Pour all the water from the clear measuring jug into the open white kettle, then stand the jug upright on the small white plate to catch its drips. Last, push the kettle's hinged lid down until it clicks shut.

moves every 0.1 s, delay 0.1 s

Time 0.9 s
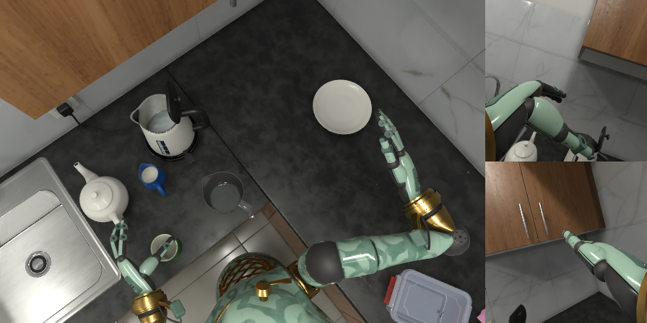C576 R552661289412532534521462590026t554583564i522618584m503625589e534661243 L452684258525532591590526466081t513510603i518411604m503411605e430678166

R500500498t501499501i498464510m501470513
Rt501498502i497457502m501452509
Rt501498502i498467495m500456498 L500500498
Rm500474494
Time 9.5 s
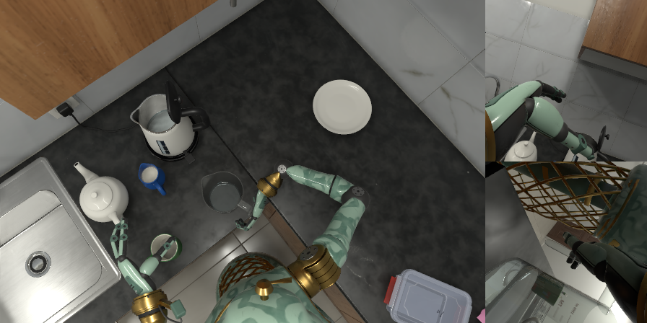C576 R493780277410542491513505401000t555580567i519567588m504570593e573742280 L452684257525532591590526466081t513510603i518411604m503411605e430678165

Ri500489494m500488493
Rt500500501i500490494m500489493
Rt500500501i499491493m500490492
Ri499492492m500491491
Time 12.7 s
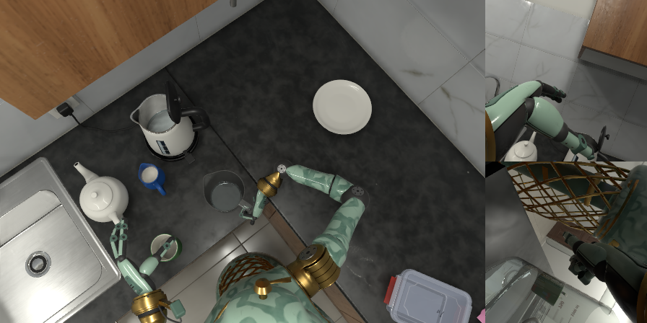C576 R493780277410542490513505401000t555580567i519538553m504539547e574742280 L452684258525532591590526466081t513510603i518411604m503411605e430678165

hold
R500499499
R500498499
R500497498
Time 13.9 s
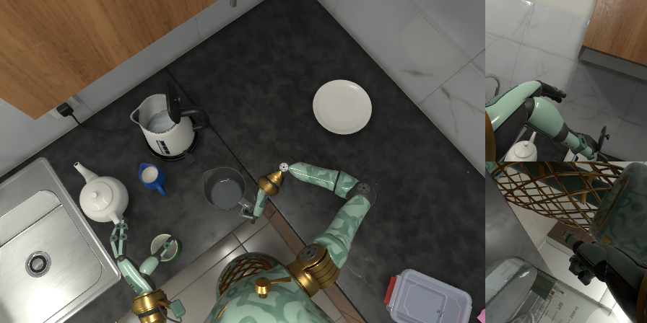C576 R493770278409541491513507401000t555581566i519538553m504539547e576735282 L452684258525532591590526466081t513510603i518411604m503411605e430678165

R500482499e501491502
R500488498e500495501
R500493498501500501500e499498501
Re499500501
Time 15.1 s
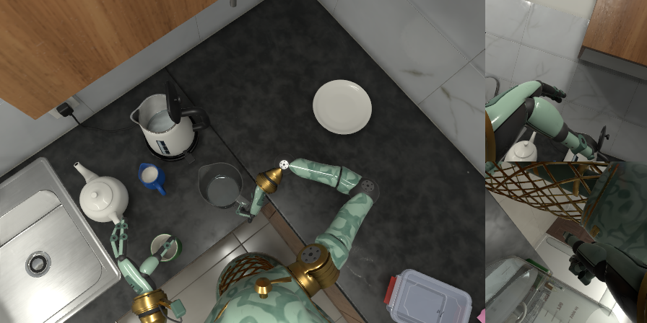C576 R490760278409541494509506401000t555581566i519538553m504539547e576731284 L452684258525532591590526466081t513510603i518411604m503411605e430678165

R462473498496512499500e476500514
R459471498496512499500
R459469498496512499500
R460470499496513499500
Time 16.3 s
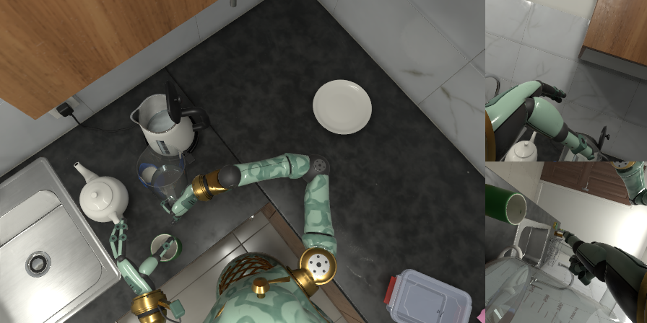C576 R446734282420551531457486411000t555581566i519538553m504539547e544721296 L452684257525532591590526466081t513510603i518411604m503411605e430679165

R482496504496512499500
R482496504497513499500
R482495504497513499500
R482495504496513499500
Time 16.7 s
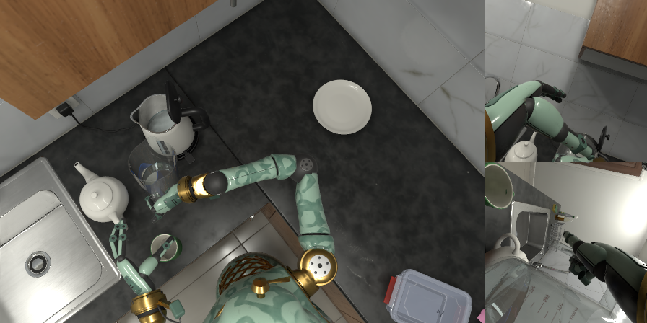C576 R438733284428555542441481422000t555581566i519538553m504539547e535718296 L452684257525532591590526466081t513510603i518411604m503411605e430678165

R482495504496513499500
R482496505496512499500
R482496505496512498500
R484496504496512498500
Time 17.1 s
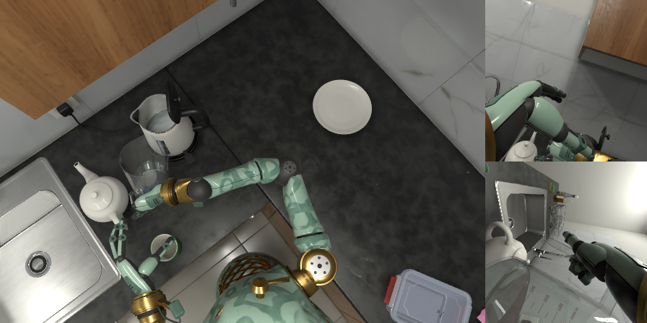C576 R429731287437560550427477435000t555581566i519538553m504539547e525718294 L452684257525532591590526466081t513510603i518411604m503411605e430678165

R486496504497511499500
R490497503498508499500
R495497502499505499500
R499498501500503500500
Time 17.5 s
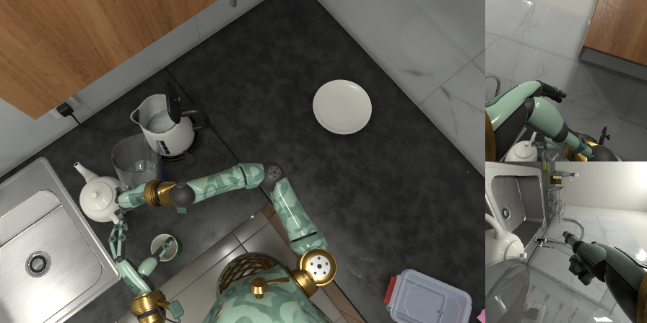C576 R422730289447564555418476449000t555581566i519538553m504539547e517717291 L451684257525532591590526466081t513510603i518411604m503411605e430678165

R501499500
hold
hold
hold
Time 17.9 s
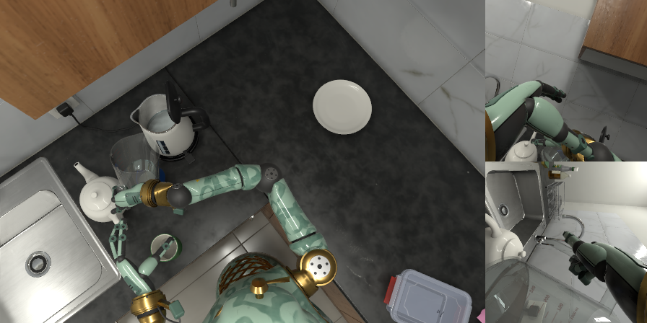C576 R421730289448564556416475451000t555581566i519538553m504539547e515717290 L452684257525532591590526466081t513510603i518411604m503411605e430678165

hold
hold
R504499499
R504499499500500499500
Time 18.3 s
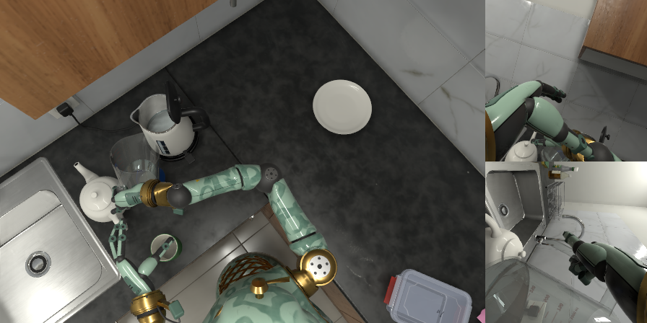C576 R421730289448564556416475451000t555581566i519538553m504539547e515717290 L451684257525532591590526466081t513510603i518411604m503411605e430678165

hold
hold
hold
R502499501500501500500
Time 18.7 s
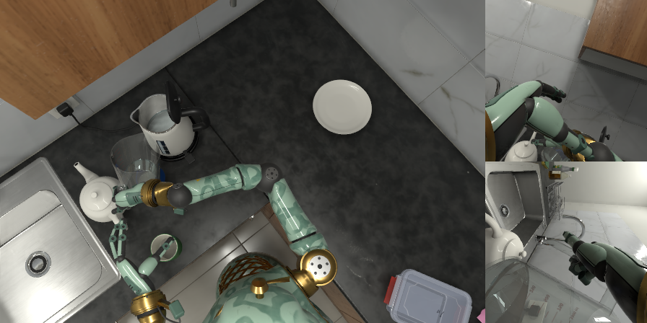C576 R422730289448565556416476451000t555581566i519538553m504539547e515717290 L452684257525532591590526466081t513510603i518411604m503411605e430678165

R501498504498502501500
R499496508495503502500
R498494511493505502500e495504498
R497492514492506503500
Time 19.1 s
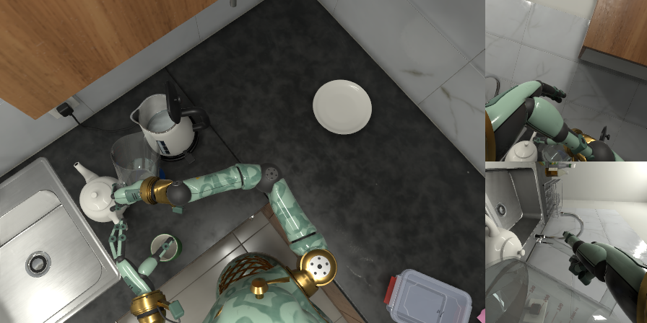C576 R421730291449566555415472454000t555581566i519538553m504539547e515717290 L452684257525532591590526466081t513510603i518411604m503411605e430678165

R496492516491506503500
R496492517490507504500
R496492517490507504500i500501495
R497492516491507504500
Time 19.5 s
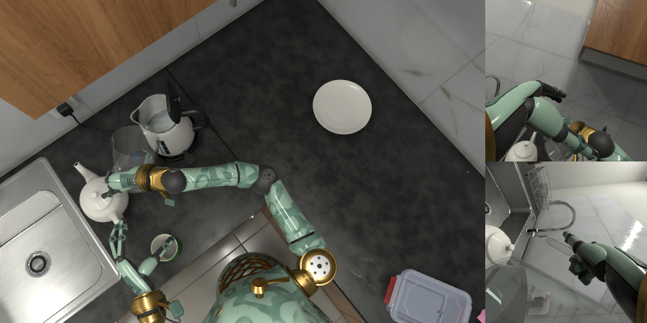C576 R418727299450571549413462468000t555581566i519538553m504539547e513717289 L451684257525532591590526466081t513510603i518411604m503411605e430678165

R497492515491507504500
R499493514492506504500
R500493512493506504500
R501493511493506504500
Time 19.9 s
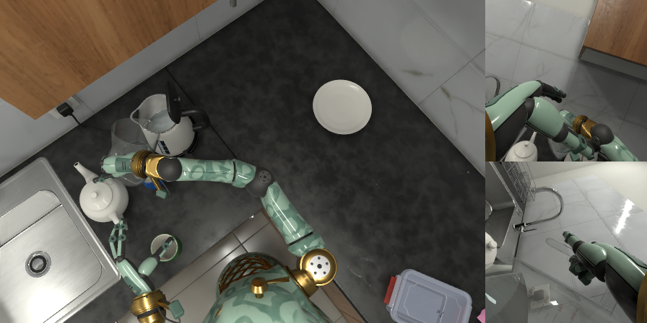C576 R416724306450575543413453482000t555581566i519538552m504539547e511716287 L451684257525532591590526466081t513510603i518411604m503411605e430678165

R502494510494505504500
R502494510494505504500
R502495510494505504500
R502495510494505503500
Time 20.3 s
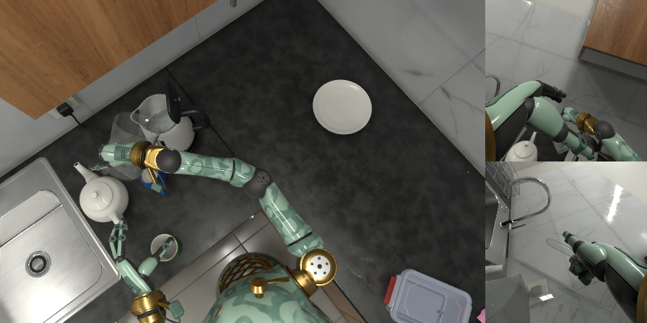C576 R415722311449576540416446495000t555581566i519538552m504539547e509715286 L452684257525532591590526466081t513510603i518411604m503411605e430678165

R503494509494504503500
R503494507495504504500
R504495507495504504500
R504495506496504503500
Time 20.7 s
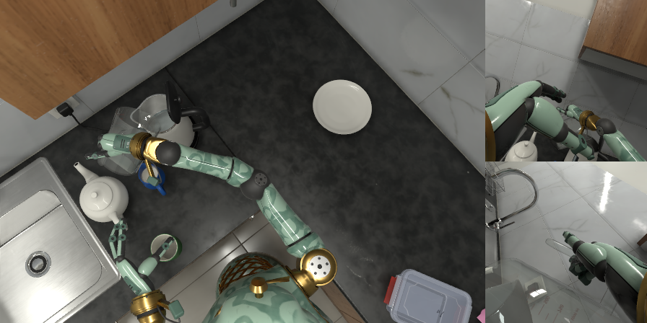C576 R414720316447577536419442505000t555581567i519538552m504539547e508714285 L451684257525532591590526466081t513510603i518411604m503411605e430678165

R505495504497504503500
R505496503497503503500
R505496503496503503500
R504496503496503503500
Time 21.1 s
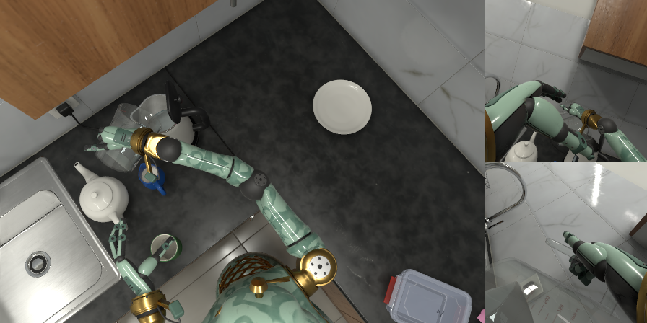C576 R415718319445576534422438513000t555580567i519538552m504539547e508714285 L452684257525532591590526466081t513510603i518411604m503411605e430678165

R504496503497503503500
R505496503497503503500
R505496503496503502500
R505496503496503502500
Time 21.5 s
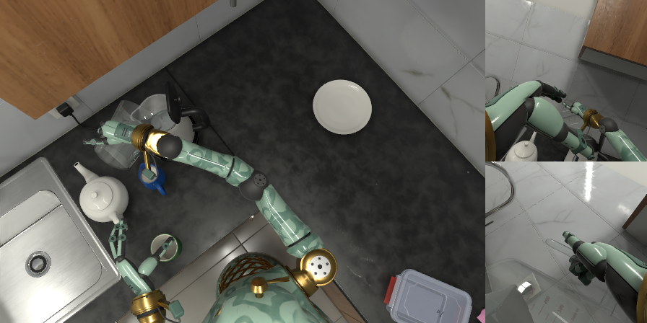C576 R415717322443575532426435520000t555580567i519538552m504539547e507713285 L451684257525532591590526466081t513510603i518411604m503411605e430678165

R505496503497503503500
R506496503497503503500
R506496503497503503500
R505496503496503503500
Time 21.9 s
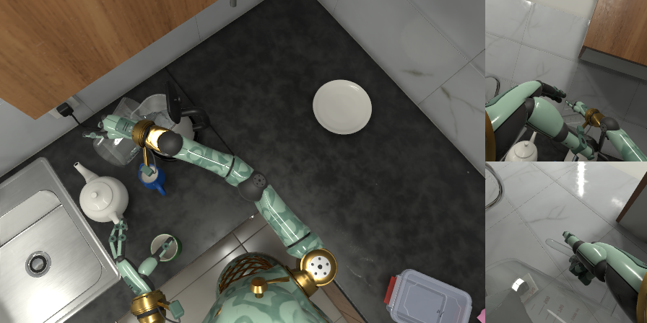C576 R415715324441575531430434527000t555580567i519538552m504539547e507713284 L451684257525532591590526466081t513510603i518411604m503411605e430678165

R505496502496503503500
R505496502497503503500
R505496503497503503500
R506496503497503503500
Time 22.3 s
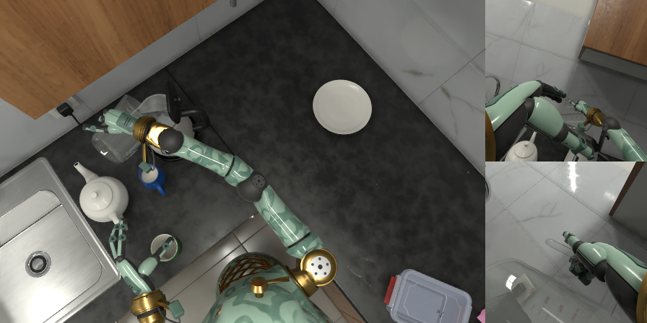C576 R415714327439573530435432533000t555580567i519538552m504539547e506712284 L452684257525532591590526466081t513510603i518411604m503411605e430678165

R507496502496503503500
R508497503496504504500
R508497504496504505500
R509497504496504505500e500505501
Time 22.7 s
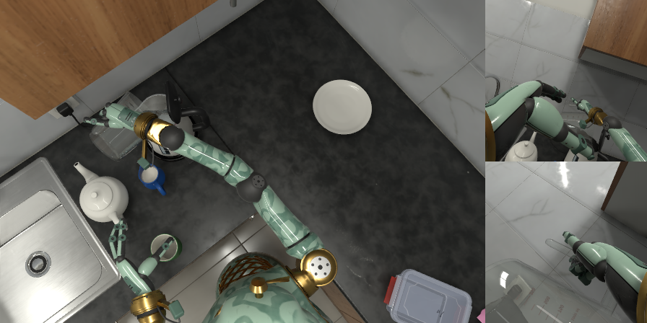C576 R416712330436572529440431540000t555580567i519538552m504539547e506712284 L451684257525532591590526466081t513510603i518411604m503411605e430678165

R510496504496504505500e502507501
R510496504497504505500e503505502
R510497504497505506500e505503504
R510497504496505506500
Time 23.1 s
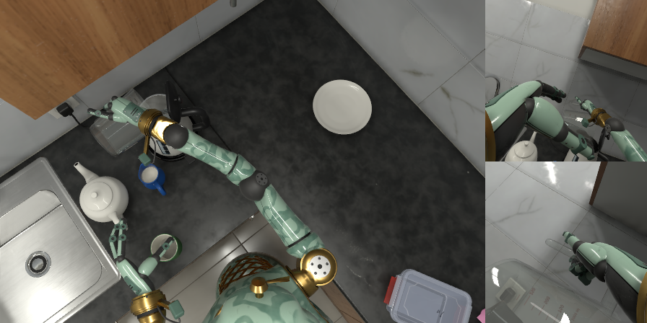C576 R419711333433568529448429547000t555580567i519538552m504539547e508714285 L452684257525532591590526466081t513510603i518411604m503411605e430678165

R510497505496504505500
R510497504496504505500
R510497504496505506500
R510498505496504506500
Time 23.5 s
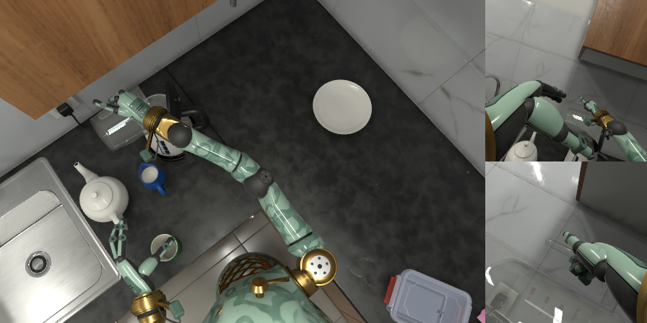C576 R421709336429564530458428555000t555580567i519538552m504539547e510715287 L452684257525531591590526466081t513510603i518411604m503411605e430678165

R509497505496504506500
R509497505496505506500e502499501
R509497505496505505500
R509497505496504505500
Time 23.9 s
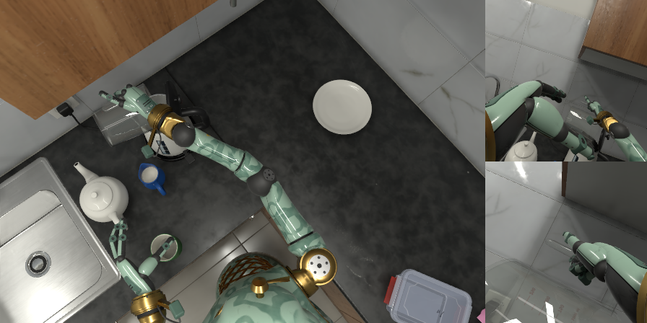C576 R424708339425559531469428562000t555580567i519538552m504539547e512717288 L452684257525532591590526466081t513510603i518411604m503411605e430678165

R509497504496504506500
R508497504497504505500
R507498504497503504500e499498499
R506499502498502503500e499497500
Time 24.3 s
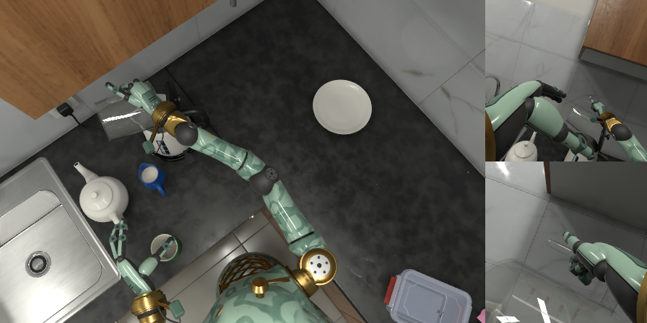C576 R427706342423555533479429567000t555580567i519538552m504539547e513718289 L452684257525532591590526466081t513510603i518411604m503411605e430678165

R505498500499502502500e498496500
hold
hold
hold
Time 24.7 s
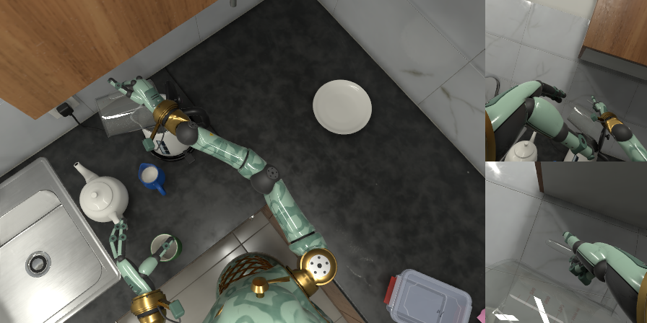C576 R428706344422553533483430569000t555580567i519538552m504539547e514717289 L452684257525532591590526466081t513510603i518411604m503411605e430678165

hold
hold
R503501497
hold
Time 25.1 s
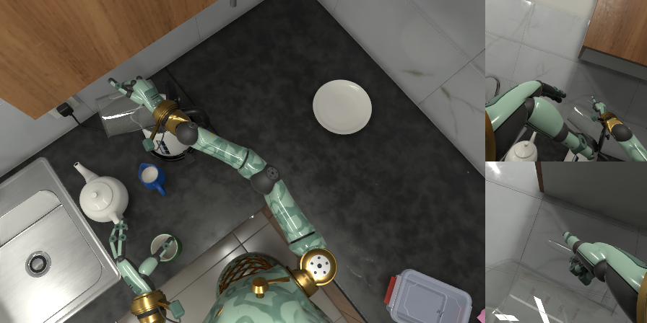C576 R428706344422553534483430569000t555580567i519538552m504539547e514717289 L452684257525532591590526466081t513510603i518411604m503411605e430678165

R503500497
hold
hold
R501500496501498499500
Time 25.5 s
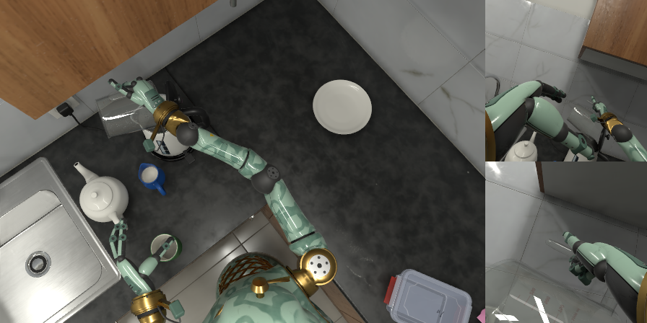C576 R428706343422553533483430569000t555580567i519538552m504539547e514717289 L452684257525532591590526466081t513510603i518411604m503411605e430678165

R500501493502497497500
R498502489504495494500
R495504485507493491500
R493505482509491489500
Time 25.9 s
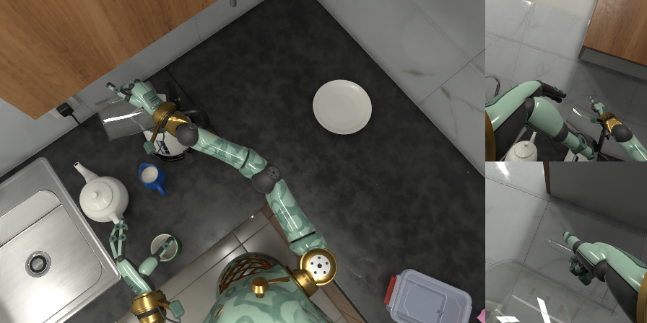C576 R427707341423556532476429566000t555580567i519538552m504539547e515716290 L452684257525532591590526466081t513510603i518411604m503411605e430678165

R492505479510490488500
R491505478510490488500
R491506478510489487500
R491506478510489487500
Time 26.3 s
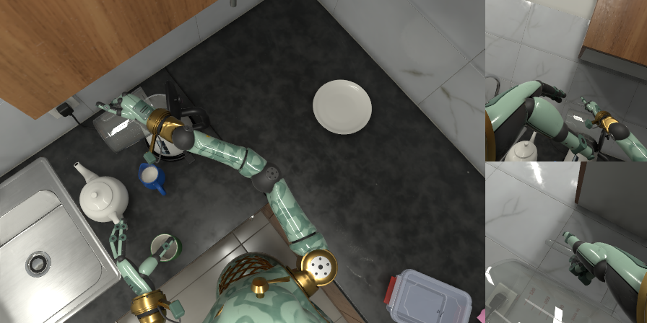C576 R422709333429564531455426550000t555580567i519538552m504539547e514713289 L452684257525532591590526466081t513510603i518411604m503411605e430678165

R492506477510489487500
R493507476510489487500
R496507475511490487500
R501509472513490487500
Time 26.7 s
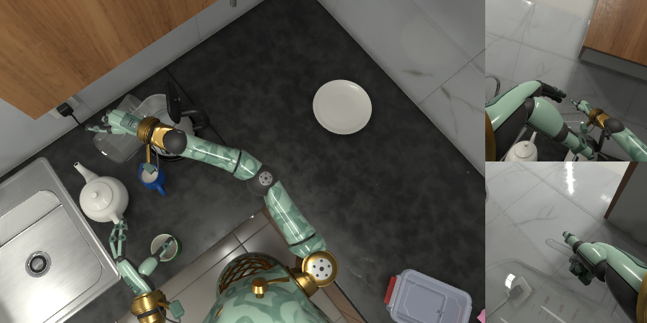C576 R417713325438573530434431529000t555580567i519538552m504539547e511708286 L452684257525532591590526466081t513510603i518411604m503411605e430678165

R507510468515489487500e508499505
R515513465517489487500e516499509
R521515461518489488500e520497510
R524516459518489489500e519498509
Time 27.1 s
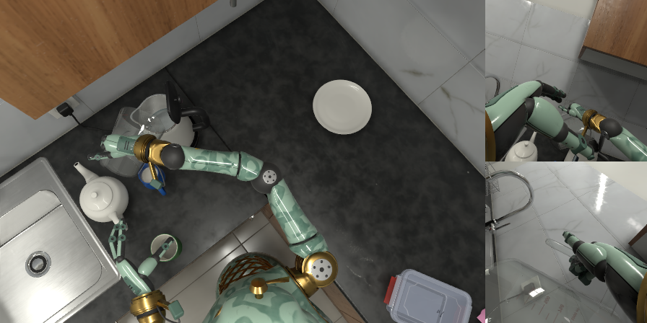C576 R419717312448576539418442502000t555580567i519538552m504539547e515706289 L451684257525531591590526466081t513510603i518411604m503411605e430678165

R525516458519489488500e516497506
R525516460519490488500
R526516464518491488500
R529515474516493489500
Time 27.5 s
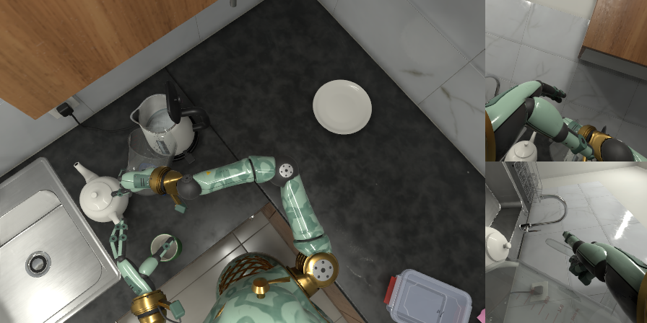C576 R429724295453571553412460474000t555580567i519538552m504539547e523704292 L452684257525531591590526466081t513510603i518411604m503411605e430678165

R532512487513497491500
R536509503509502493500
R539507516506506494500
R541506525504509496500e531504505
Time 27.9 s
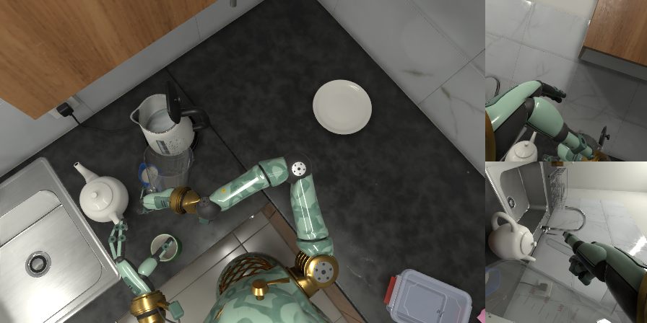C576 R442730289459565565409479464000t555580567i519538552m504539547e531702293 L451684257526531591590526466081t513510603i518411604m503411605e430678165

R542505529503510496500e534506504
R543505530503511496500
R543504530504511497500
R542504531504511497500
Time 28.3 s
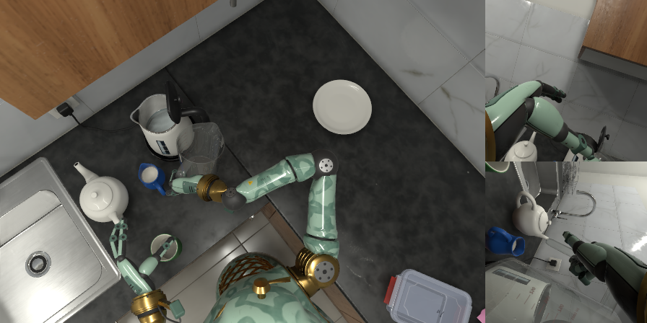C576 R458732300470563572405485473000t555580567i519538552m504539547e547703294 L452684258525532591590526466081t513510603i518411604m503411605e430678165

R541504531503512496500
R542505530503512496500
R542505530504511497500
R542505531504511497500
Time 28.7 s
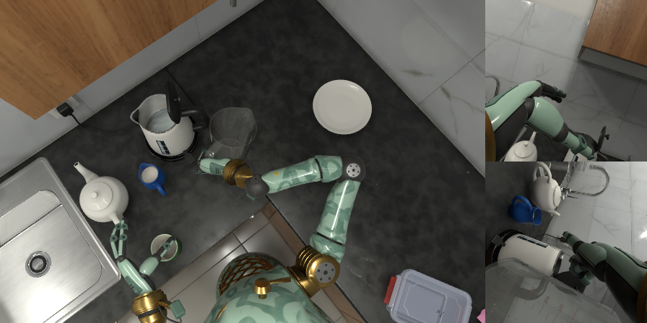C576 R479734315487560579401492490000t555580567i519538552m504539547e562707291 L452684258525532591590526466081t513510603i518411604m503411605e430678165

R542504531503511497500
R541504529503511497500
R541504527504511497500
R541504526503510497500
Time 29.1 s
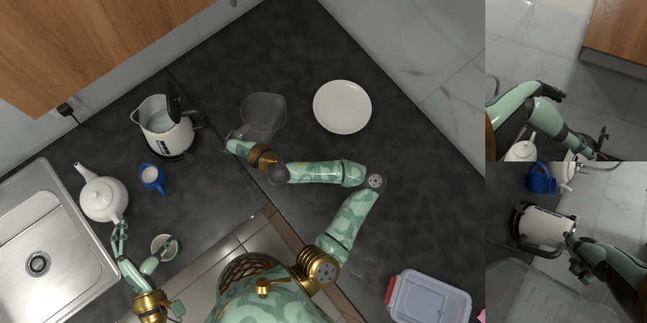C576 R498737329502557582400496505000t555580567i519538552m504539547e575712286 L452684258525532591590526466081t513510603i518411604m503411605e430678165

R541504524503509497500
R541504523503509497500
R541504522503508497500
R541504522503508497500
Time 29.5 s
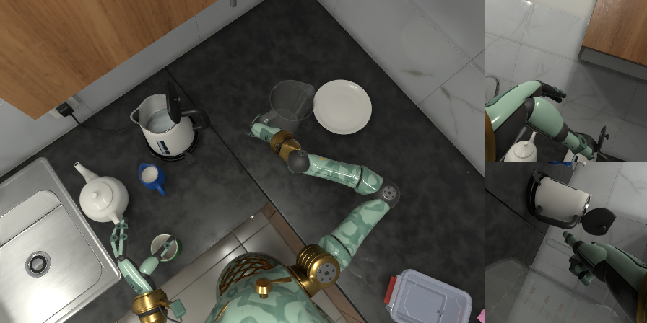C576 R517739341515553584402499518000t555580567i519538552m504539547e583717279 L452684258525532591590526466081t513510603i518411604m503411605e430678165

R541504522503508497500
R541504522503508497500
R540504522502509497500
R540504522502509497500
